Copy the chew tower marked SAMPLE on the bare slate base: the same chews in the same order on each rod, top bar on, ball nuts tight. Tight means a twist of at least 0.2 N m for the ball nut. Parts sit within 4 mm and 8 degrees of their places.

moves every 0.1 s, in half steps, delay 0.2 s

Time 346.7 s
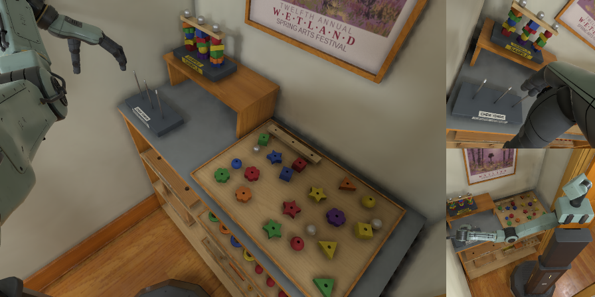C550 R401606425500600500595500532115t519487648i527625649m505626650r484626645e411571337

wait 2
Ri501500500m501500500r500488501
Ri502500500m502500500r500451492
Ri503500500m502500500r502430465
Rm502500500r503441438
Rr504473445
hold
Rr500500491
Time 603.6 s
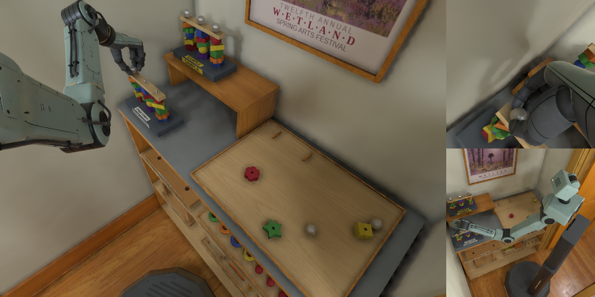C550 R415626453501600502552497586018t520538648i531575649m508575649r486552568e422595343

Rt500508498i499497499m500495498
R500498498500496500500t500503499i500499499m500498499r500499500
R500498498500492500500t500501500i501500500m499500500r500500501
R502498500500476500500t500499500i500501500
R502498500500458500500m500501500
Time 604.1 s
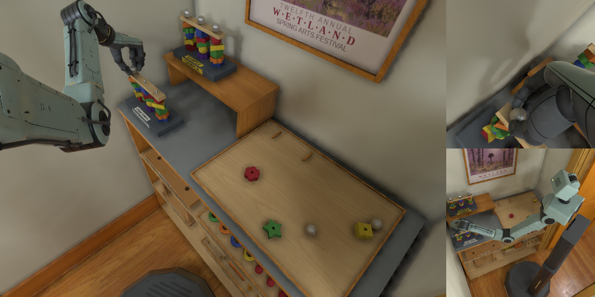C550 R415626453501600502549497587020t520537648i532576649m508576650r486551567e422595343

R500500498500444500500i499501500
R500500498500436502500t500499500i500501500m501502500
R502500500500434502500
R502500500500432502500t500500499m500501499
R500500500500432502500
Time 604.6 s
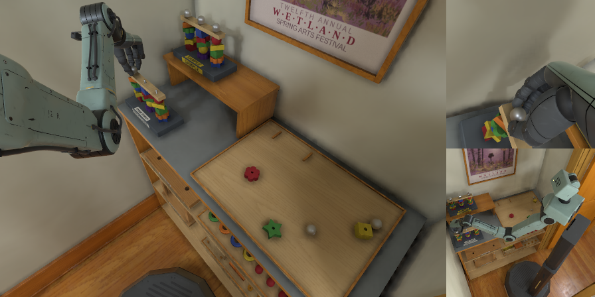C550 R415626453501600502505498600023t520535648i531578650m508578650r486552568e428597340

R502500500500432502500
R502500500500430502500
R502500500500430502500
R502498502500428502500
R500498502500432502500
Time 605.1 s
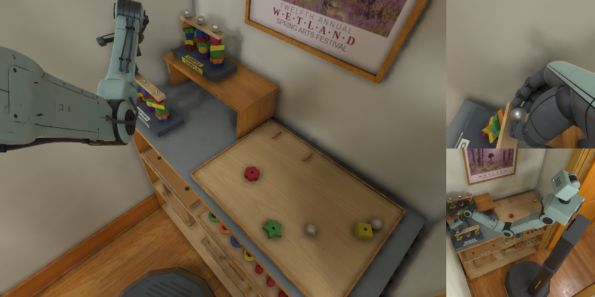C550 R415626453499600502438498578023t520536647i531578649m508578649r486552568e437592348

R500498500500440502500t500500501
R500500500498446502500
R502500500498448502500
R500498500498452500500
R500498502500460500500
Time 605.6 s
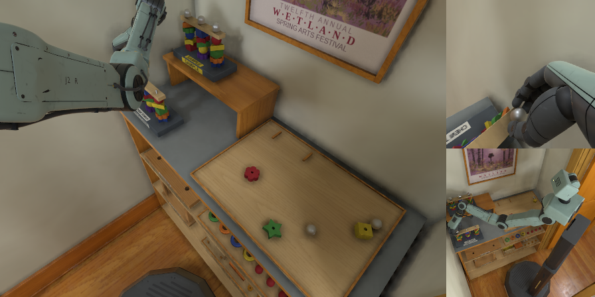C550 R415626453498600501407498536024t520535648i531578649m508578649r486552568e441581359

R500498502500464500500t500499500m500501501r500499503
R500500500500468500500
R500498500500480500500r500499502
R500498498498492500500
Ri500501500r500499501
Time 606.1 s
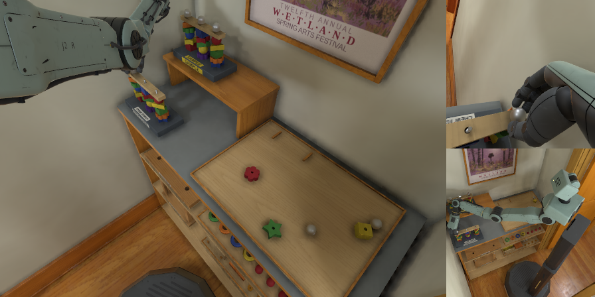C550 R415626453497600500400497501025t520534648i531578649m508579650r486551571e442563372

Rt499499500r500498504
R500500500t499500501m500499500r500498509
R500500500500504500500t499503501i499496501m500495500
R500500500502506500500t500504500
R500502500502516500500t500502499i499500500m500499499
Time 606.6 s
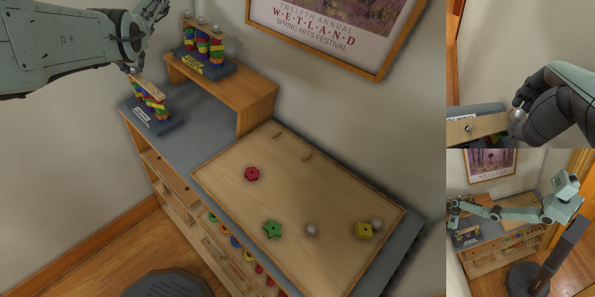C550 R415626453498600500400498500024t519534649i531578650m508578650r486548579e442561373

R500500500500530500500t501506498i500500499m500498499r500500499
R500500498500538500500t501508498i500499499m500498499r500500496
R500500498500546500500t501511498i500496499m500496499
R498500498500552500500t502515496i499494498m500493497r500500496
R498500498500552500500t502517495i499492498m499492497r500500497
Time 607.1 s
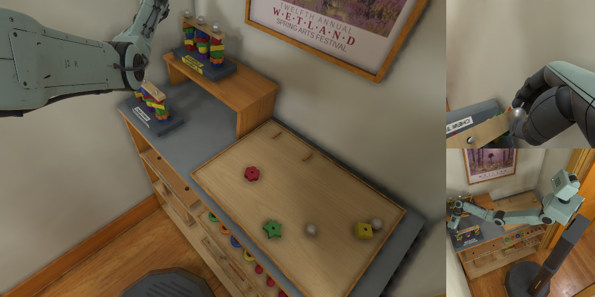C550 R416626453498600501404498530020t519538648i531576650m508576650r486549576e442576363

R498500500500554500500t502515495i499493498r500500497
R498500500502562500500i499493498m500492497r500501497
R498498500502570500500t502514496r500501497
R498498500500572500500r500501497
R496500500500570500500r500501497
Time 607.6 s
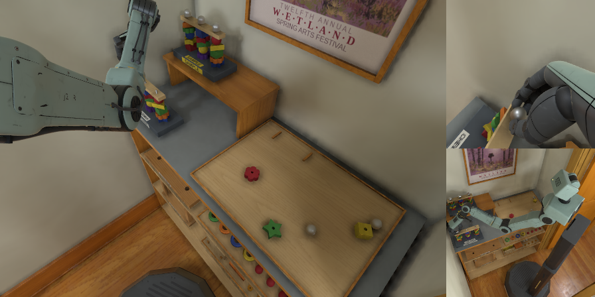C550 R415626453498600502431497572017t519539648i531575649m508575649r486549572e439589351

R498500500500568498500t502513496r500501497
R498498500500568498500t502513497i499494499m499494498r500501498
R498500500500568498500t502512497r500501499
R498500502500568498500
R498500502500568498500t502510497i499495498m500495498
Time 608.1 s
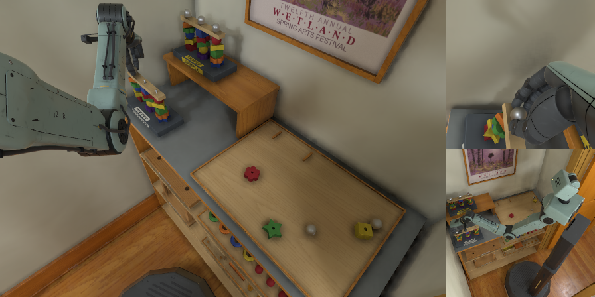C550 R415626453499600502491498600018t519539648i531575650m508575650r486551568e432597341

R498500502500564496500t502508498i499496498
R500500502500560496500m500496498
R500498502500542498500
R500498500498518498500t501511497i499495499m500495498
Rt502512497i499494499m500494498
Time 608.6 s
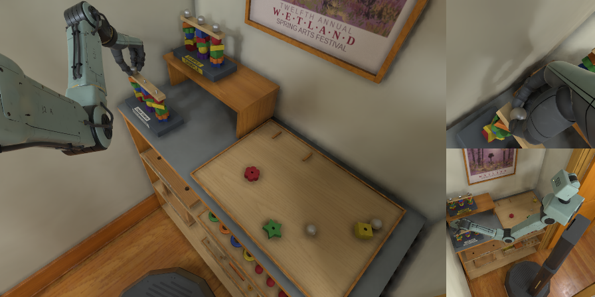C550 R415627453501600503550497586018t520538648i531575649m508575649r486551568e422595342

Rt501509498i499495499m500495499
Rt501507498i499496499m500496499
R500498500500498500500t500503499i499499499m500498499
R500498500500494500500t500501500i500501500m500500499
R502498500500480500500t500500499m500501500
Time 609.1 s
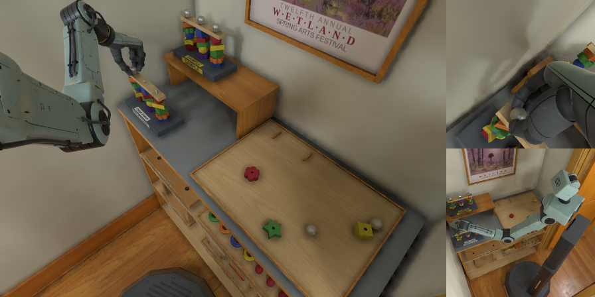C550 R415626453501600502551497586019t520538648i531575650m508575650r486551568e422595343

R502498500500462500500t500499500i500501500m500501500
R502498500500446500500i500501500m500501500
R502500498500438500500t500499500i500502500m500502500
R502502498500434502500t500499500m500503500
R502500500500432502500m500502500
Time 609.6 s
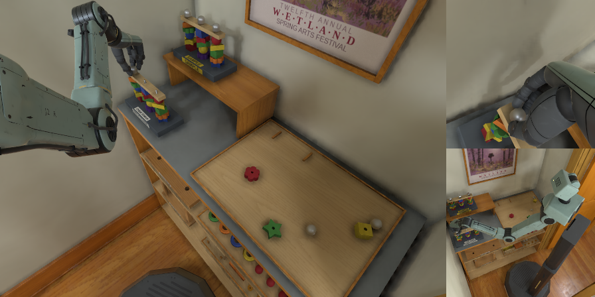C550 R415626453501600502515497599023t520535649i531578650m508577650r486551568e427597340

R502500500500432502500t500498500r500499504
R502500500500432502500r500499506
R502500500500430502500i500501500r500499506
R502500500500428502500t500499500r500499506
R500500500500428502500r500499506
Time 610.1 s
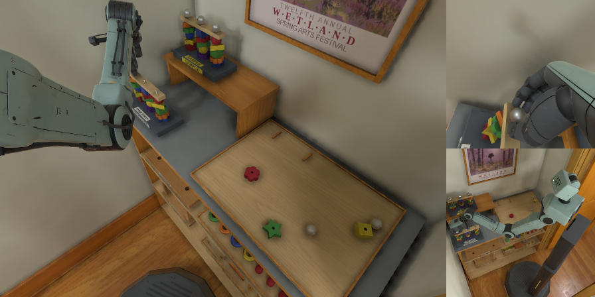C550 R415626453500600502451498587027t520533649i531579650m508579650r486550573e435594345

R500500500500432502500r500499505
R502500500498438502500
R500500500498444502500
R500498500500448502500
R500498500500450500500
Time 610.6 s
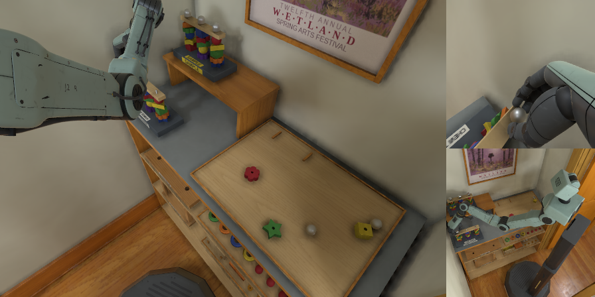C550 R415626453498600502410497543028t519533649i531580650m508579650r486549580e441581359

R500498500498458500500
R500500500498464500500
R500500502500466500500
R500498500500476500500
hold
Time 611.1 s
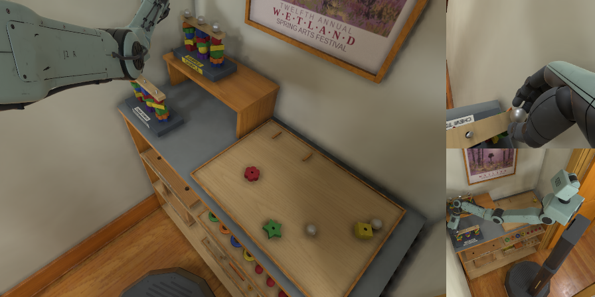C550 R415627453497600500400497504028t519533649i531580650m508579650r486549580e442563372

hold
hold
R500500500500502500500t500503500i500497500m501496500
R500500500500508500500t500505500i500496500m501495500
R500500500500520500500i500496500
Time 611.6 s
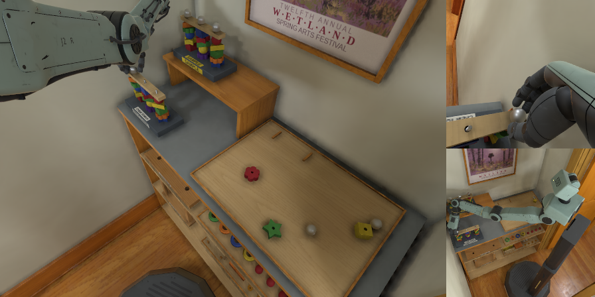C550 R415626453497600500400497500027t520533649i531579650m508579650r486549580e442561373

R500500500500532500500t500503499i499499499m500499499
R500500498500540500500t501509497i499497499m499497498r500500497
R500502498500546500500t502515495i499494498m499493497
R500500498500552500500t502516495i499493498m499492497r500500496
R498500498500554500500t502516496i499492498m500491497r500500497
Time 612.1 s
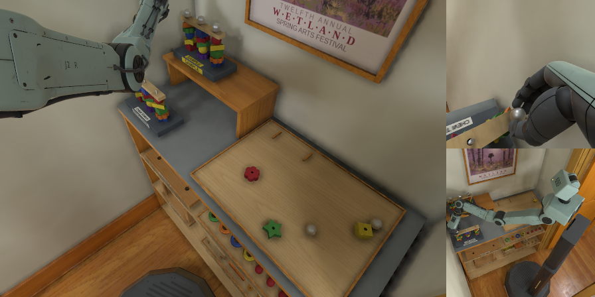C550 R415626453498600501405498531019t519538648i531576649m508576649r486549577e442577363

R498500498502556500500r500500497
R498500498502564500500i499493498r500500497
R498500498500570500500t502516495r500501497
R498500500500570500500t502515496r500501497
R498500500500570500500
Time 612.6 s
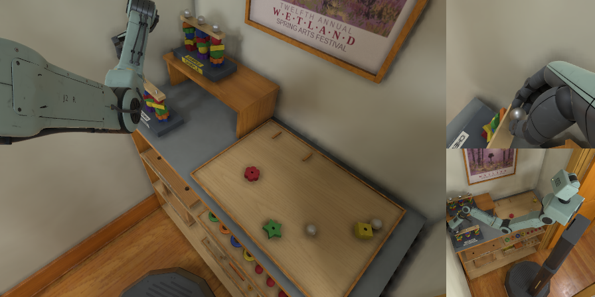C550 R415626453498600502433497574018t519538648i531575649m508576650r486549573e439590351

R498500500500568498500t502514496i499494498m499492497r500501497
R498500500500566498500t502513496r500501497
R498500500500568498500
R498500500500568498500m500493497r500501498
R500500500500566498500
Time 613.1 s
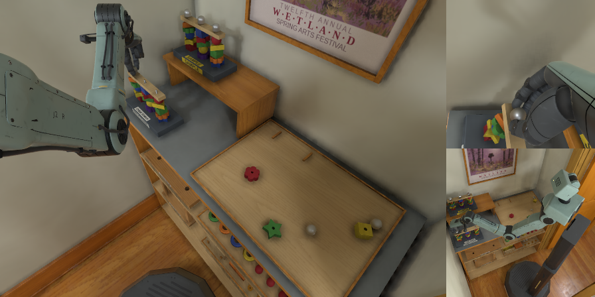C550 R415626453499600503500497600018t519538648i531575649m508576650r486551568e430598340

R500500500498564498500
R500500500498560498500
R500500500500538498500t502514496m500492497
Ri499493498
Rt502513496i499494498
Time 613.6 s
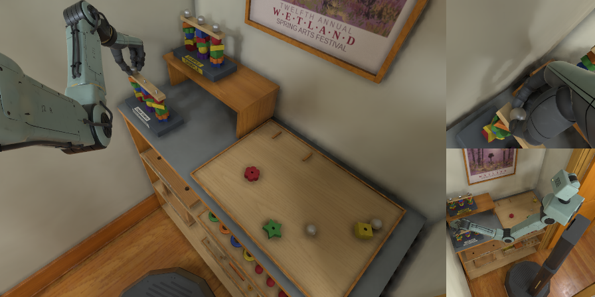C550 R415626453501600503551497586018t519538648i531575649m508575649r486552567e422595343

Rt501509498i499496499m499494498
hold
hold
Rt501510497
Rt501508498i499497499m500495498
R500500500500498500500t500503499i500499499m500498499
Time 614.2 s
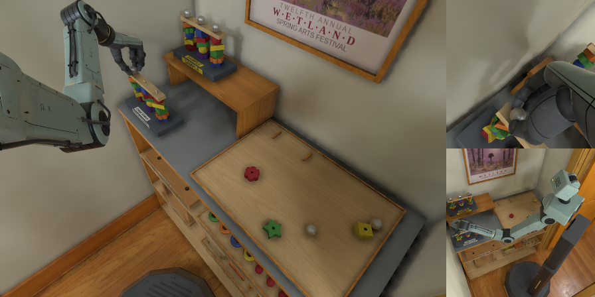C550 R415626453501600503551497586019t520538648i531575649m508575649r486552567e422595343

R500498500500492500500t500499500i500501500m500501500
R502498498500476500500
R502498498500460500500t500499500i500501500m500501500
R500500500500446500500i500501500m500501500
R502500500500436502500t500498500i500502500m500502500
R502500500500432502500i500501500
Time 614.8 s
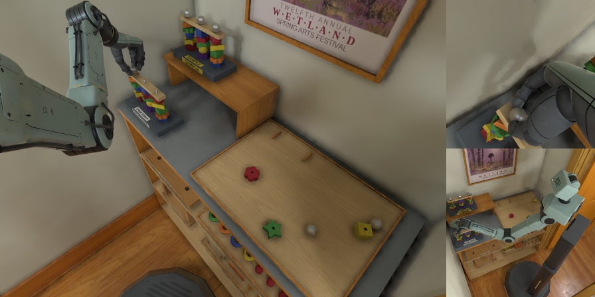C550 R415626453501600503530497595023t520536648i531577649m508577650r486552567e426597341

R502500500500432502500t500499500
R502500500500432502500t500499500m500501500r500498505
R502498500500432502500t500499500r500498506
R500498500500432502500i500501500r500499508
R502500500500430502500t500499500r500499507
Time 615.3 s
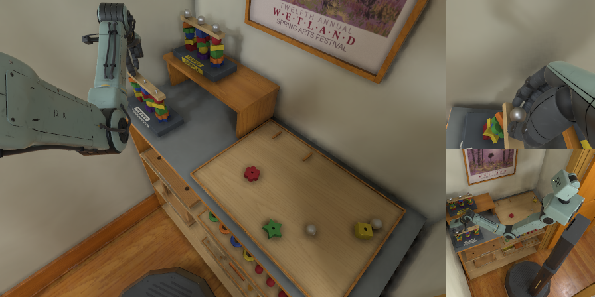C550 R415626453500600502467498594026t520534648i531579649m508579650r486550570e434596344

R502500502500428502500r500499506
R502498502500432502500
R500498500500440502500m501500500
R500500500498446502500r500500501
R500500500498448500500
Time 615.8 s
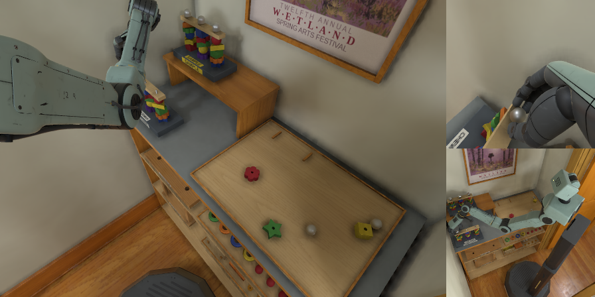C550 R415626453498600502416497554027t520533648i531579649m508579650r486549579e440584356

R500498502500452500500
R500498500500460500500
R500498500498466500500
R500498500498468500500
R500498500500478500500
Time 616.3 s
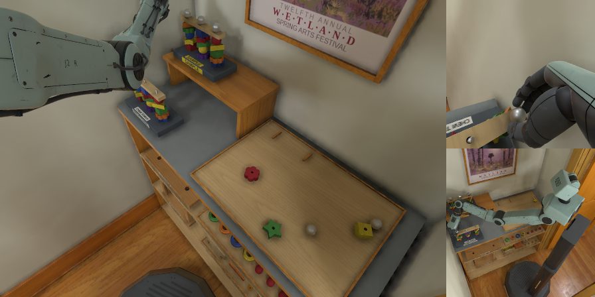C550 R415626453498600501401497516027t520533648i531580649m509579650r486549580e442571367

hold
hold
R500498500500504500500i500501500m500499500
R500500500500508500500t500503500i500497500m500496500
R502502500500520500500t500504500m500495500
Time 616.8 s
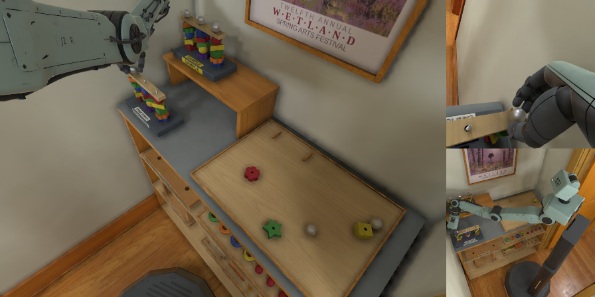C550 R415626453498600500400498499027t520533648i531580649m509579650r486549580e442560373

R502500500500532500500
R500500498500538500500t500498500i500497500m499500500
R500500498500546500500t500504499i499499500m499497499r500500499
R498500498500552500500t501511497i499496499m499494497r500500497
R500500498500554500500t502518495i499493498m500491496r500500496
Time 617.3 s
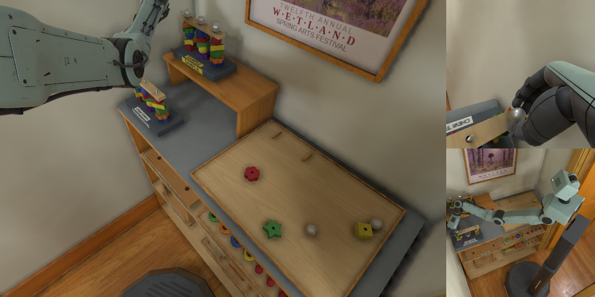C550 R415626453498600501403498526023t519535648i531576650m508576650r486549580e442576363

R500500498502556500500
R498500498502564500500i499493498m500491497r500500497
R498500498500570500500r500500497
R498500500500570500500m499490497r500500497
R498500500500570500500r500501497
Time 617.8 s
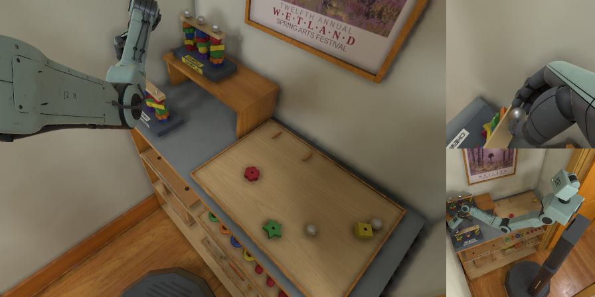C550 R415626453498600502428497569018t519538648i531575649m508575649r486549575e439590351

R498500500500568498500
R498500500500568498500t502516495i499493498m500491496r500501497
R498500500500568498500
R498500500500568498500r500501497
R498500500500566498500
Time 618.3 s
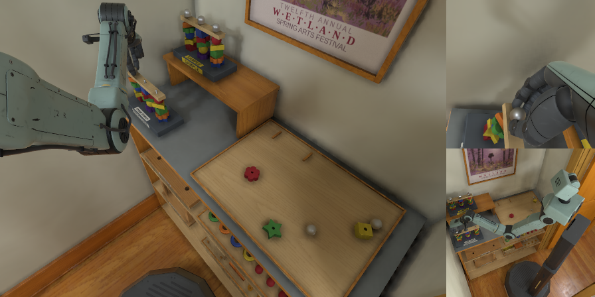C550 R415626453499600502493498600018t520538648i531575649m508574650r486550570e430598340

R498500500500564498500
R498500500500558498500
R500500500498536498500
R500500500498514498500
hold
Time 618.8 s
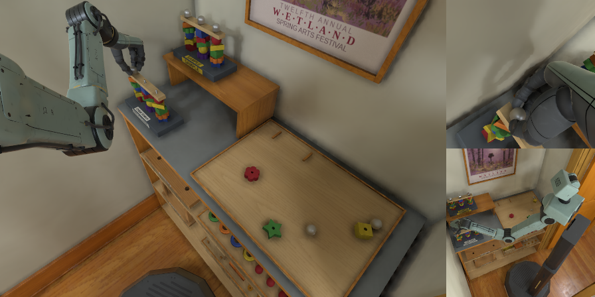C550 R415626453500600503549497587018t520538648i531576649m508575650r486551568e422595342

Rt501513496i499494498m500492497r500501499
Rt501510498i499495499m500494498
hold
hold
R500500500
Rt500508498i499496499m500495498
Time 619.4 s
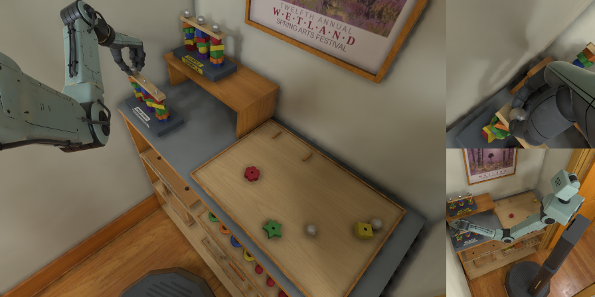C550 R415626453501600502552497585019t520538648i531576650m508575650r486552567e422595343

R500500500500498500500t500504499i500498499m500498499
R500500500500494500500t501500500i500501500m500501500
R500500500500480500500t500499500
R500500500500462500500i500501500m500501500
R502500500500446500500t500499500i500501500m500501500
R502498498500436500500t500498500i500502500m500502500
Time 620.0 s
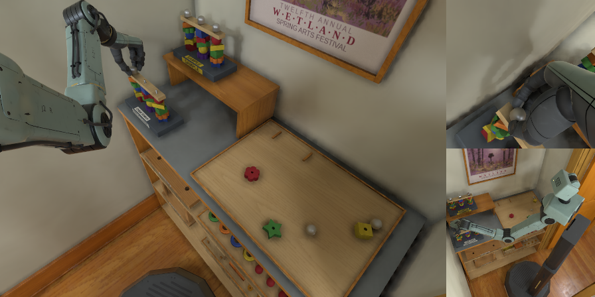C550 R415626453501600502542497591022t520536648i531577650m508577650r486552567e423595342

R502498498500434502500t500498500
R502500500500434502500
R502500502500432502500
R502500502500432502500m500501500r500499502
R502498500500432502500t500499500r500498506
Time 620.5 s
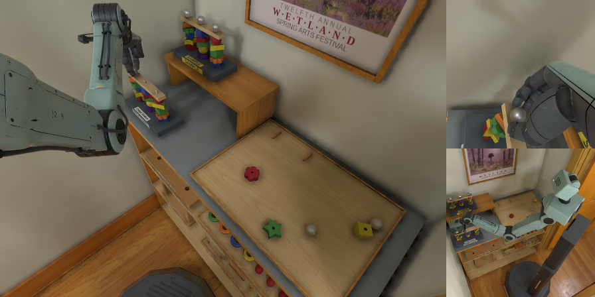C550 R415626453500600502476498597026t520534648i531579650m508579650r486552567e432597342

R502500500500430502500
R502498500500428502500r500499507
R502498500500430502500r500499506
R502500502500438502500r500499506
R502500500498444502500
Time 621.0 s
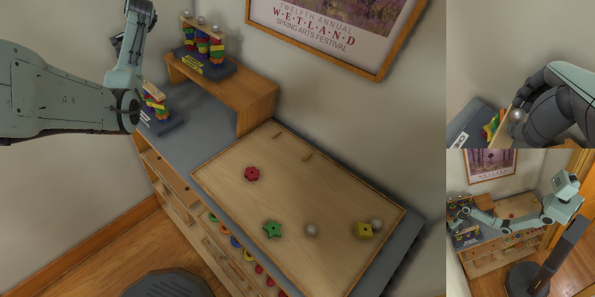C550 R415626453499600502421497561027t520533648i531579650m508580650r487549576e439587353

R502498500498448502500
R500498500500450500500
R500498500500458500500
R500498500498466500500
R500500500498468500500
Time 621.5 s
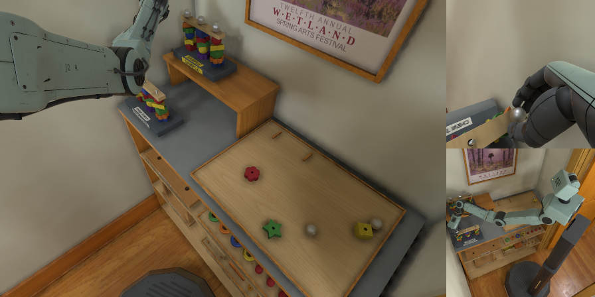C550 R415626453497600501402497520027t520533648i531579650m508580650r487549579e442574364

R500498500500476500500
R500498500500490500500
hold
hold
hold
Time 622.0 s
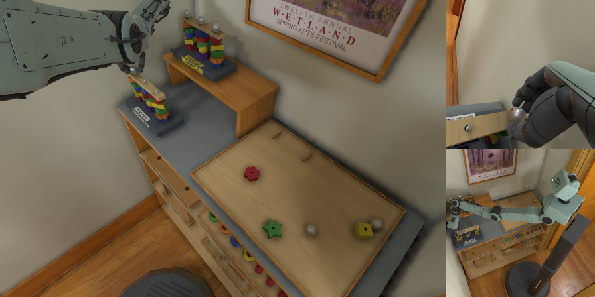C550 R415626453497600500400497499027t520533648i531579650m508580650r487549579e442560373

Rm500499499
R500500500500502500500t500503500i500497500m500495499
R500500500500508500500t500504500i500496500m500495500
R500500500500520500500t500504500i500496500
R500500500500532500500t500502500i499500500m500500499
R500500498500538500500t500507498i499498499m500497498r500500498
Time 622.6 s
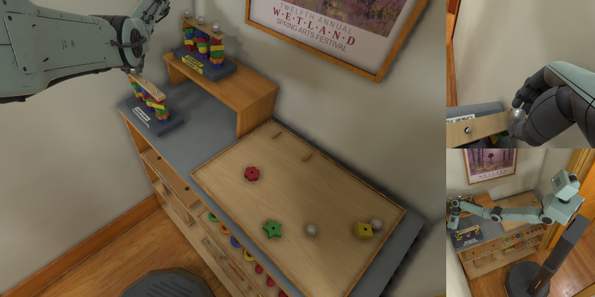C550 R415626453497600500400497507022t520535649i531576650m508576650r487549579e442565370

R500500498500546500500t501513496i499495498m500495497r500500496
R500500498502552500500t502517495i499492498m500492497
R498500498502554500500r500500496
R498500500500556500500i499491498m499491497r500500497
R498500500500564500500t503516495r500500497
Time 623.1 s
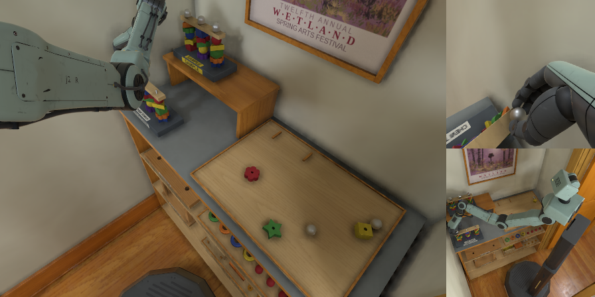C550 R415626453498600501411497545019t519538648i530575650m508576649r487549576e441581360

R498500498500570500500r500501497
R498500498500570500500m500492497r500501497
R498500500500570498500
R498500500500568498500t502514496i499493498r500501497
R498500500500566498500
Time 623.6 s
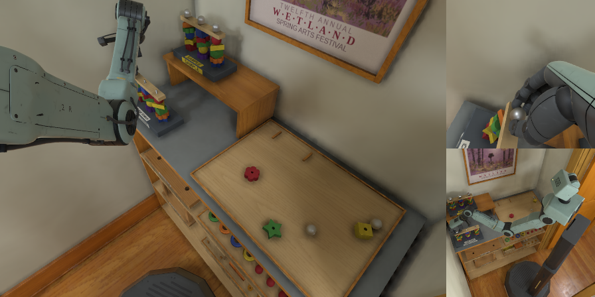C550 R415626453498600502462498592018t520538648i531575650m508575649r487550570e435596343

R498500500500568498500
R498500500500568498500m500493498r500501499
R498500500500566498500t501513497
R498500500500564498500r500501499
R500500500498558498500t501512497i499494498
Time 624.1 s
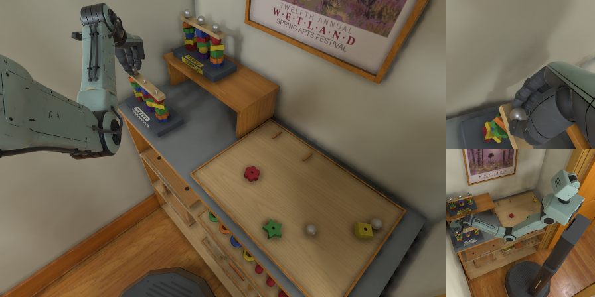C550 R415626453500600503519497598018t520538648i531575650m508575649r486551568e428598340

R500500500498536498500t502511497m500494498
R500500500498514498500t501510497i499495498m500495498
Rt501509498i499496499
R500500500500500500500
hold
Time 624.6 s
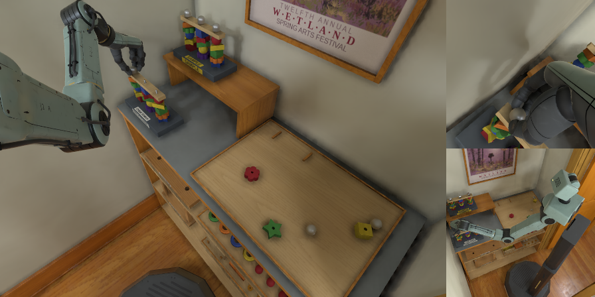C550 R415626453501600502552497586019t520537648i531575650m508575650r486552567e422595343

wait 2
Rm500496498
Rt501508498i499496499
R500500500500498500500t501504499i499498499m500498499
R500498500500494500500t500499500i500500499m500499500
R500498500500482500500i500501500m500501500
R500500500500464500500t500499500
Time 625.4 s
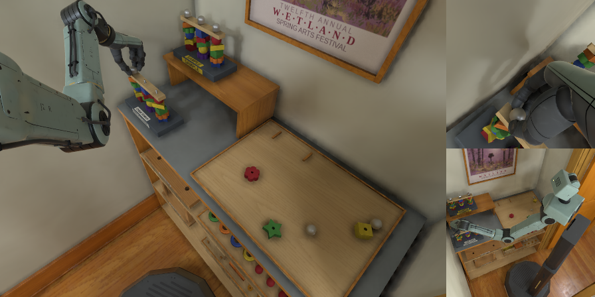C550 R415626453501600502550497586020t520537649i531575650m508575650r486552567e422595343

R500500498500448500500t500499500i500501500m500501500
R502500498500438500500t500499500i500502500m500502500
R502500500500434502500t500497500i500503500m500503500
R502500500500434502500t500498500
R502498500500432502500r500499501
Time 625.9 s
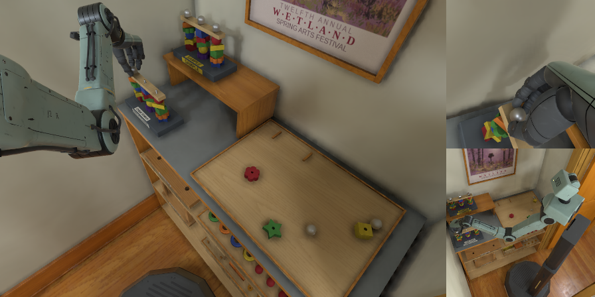C550 R415626453501600502509497600024t520535649i531578650m508578650r486552567e427597340

R502500500500432502500r500498506
R502500500500432502500
R502500500500430502500r500499506
R502498502500428502500r500499507
R502500502500430502500r500499506
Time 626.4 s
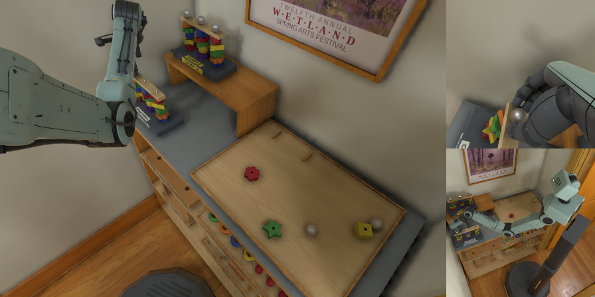C550 R415626453499600502446498584028t520533649i531580650m508580650r486550573e435595345

R502500500498438502500
R502498500498444502500
R502498500500448500500r500500501
R500498500500450500500
R500498500498458500500
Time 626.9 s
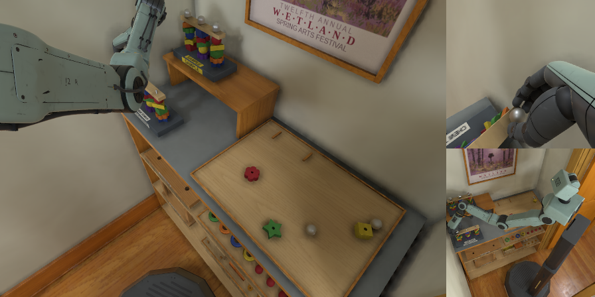C550 R415626453498600502406497534028t520533649i531580650m508580650r487548579e441578361

R500498500498464500500
R500500500500468500500
R500498500500476500500
R500498500500488500500
hold
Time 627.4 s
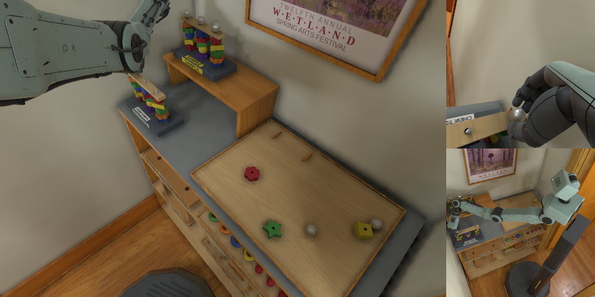C550 R415626453497600501400497502028t520533649i531580650m508580650r487548580e442564371

hold
R500500498498504500500t500501500i500499500m500498500
R500502498498508500500t500505500i500495500m500495500
R500502500500520500500
R500500500500532500500t500501500i499500500m500499500
